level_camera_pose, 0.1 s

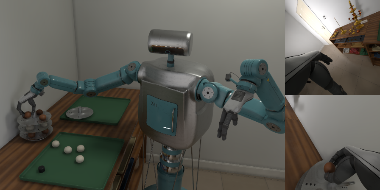R -634 668 1310, 1 100 0, -99 1 -17, 32, tips 15 24 124, 21 70 125, 4 70 125. L 307 439 778, 0 100 0, 65 0 76, 96, tips 15 12 123, 21 -106 124, 4 -106 125. Base. Camera 841, 1 38 92, 100 -2 0
R342667577501600500401501483032t500500500i500500500m500500500 L577610445500600500565500576096t500500500i500500500m500500500 B500500500

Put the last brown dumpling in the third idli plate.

R342667577500600500401500483017t501504499i500497499m500499499
